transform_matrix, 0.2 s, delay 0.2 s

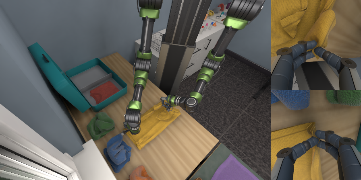R 496 -248 44, -33 -39 -86, -55 -66 51, 0, tips 0 -3 140, 12 7 144, -12 7 144. L 274 -30 87, -33 -39 -86, -26 -84 48, 0, tips 0 5 140, 12 -6 143, -12 -7 144. Base. Camera 899 -143 942, -63 -10 -77, -20 98 3
right matrix: 0.767 -0.549 -0.331 0.496 -0.641 -0.662 -0.389 -0.248 -0.005 0.510 -0.860 0.044; gripper: 0.000; thumb: 0.000 -0.003 0.140; index: 0.012 0.007 0.144; middle: -0.012 0.007 0.144
left matrix: 0.910 -0.257 -0.325 0.274 -0.377 -0.838 -0.394 -0.030 -0.172 0.481 -0.859 0.087; gripper: 0.000; thumb: 0.000 0.005 0.140; index: 0.012 -0.006 0.143; middle: -0.012 -0.007 0.144
base: 0.000 0.000 0.000

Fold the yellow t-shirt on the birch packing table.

right matrix: 0.767 -0.496 -0.407 0.503 -0.641 -0.596 -0.483 -0.239 -0.003 0.632 -0.775 0.035; thumb: 0.000 0.017 0.128; index: 0.012 -0.013 0.134; middle: -0.012 -0.014 0.133
left matrix: 0.887 -0.226 -0.403 0.294 -0.416 -0.770 -0.485 -0.005 -0.201 0.597 -0.777 0.055; thumb: 0.000 -0.015 0.128; index: 0.012 0.011 0.134; middle: -0.012 0.011 0.134
